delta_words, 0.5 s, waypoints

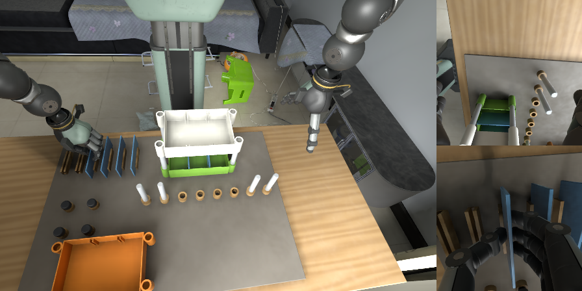R -358 640 390, 12 99 2, 98 -12 13, 0, tips 0 -10 145, 23 8 146, 0 7 146, -23 7 146. L 280 473 416, 0 100 0, 12 0 -99, 126, tips 0 89 136, 23 -88 138, 0 -88 138, -23 -88 138. Base. Camera 1458, 7 82 56, 100 -9 0

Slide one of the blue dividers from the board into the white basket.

R right 5 up 63 open 1t500518492i500493496m500491496r500490496 L right 0t500500499i500500499m500500500r500499500 B500500500
